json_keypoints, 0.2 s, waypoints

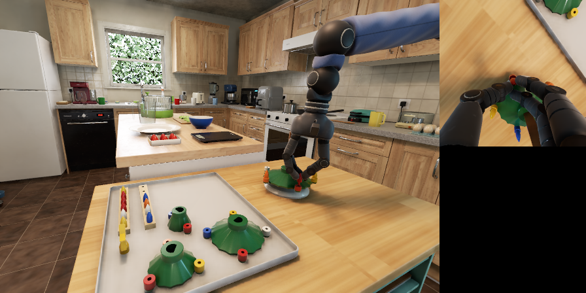R 606 -308 92, 5 6 -100, 91 40 7, 0, tips 0 -11 175, 15 14 178, -15 4 175. Base. Camera 370 261 318, 69 -67 -26, -69 -72 3
{"arm": {"points": [600.2, -315.3, 211.3, 597.2, -311.8, 91.0, 615.5, -303.9, 92.4], "thumb": [0.0, -11.0, 175.5], "index": [15.2, 13.8, 177.5], "middle": [-15.2, 4.5, 175.3]}, "base": [0.0, 0.0, 0.000]}

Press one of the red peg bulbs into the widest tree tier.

{"arm": {"points": [600.5, -316.5, 206.7, 598.6, -311.9, 86.4, 616.9, -303.9, 88.1], "thumb": [0.0, -5.7, 173.3], "index": [15.2, 4.7, 174.2], "middle": [-15.2, 4.2, 174.8]}}
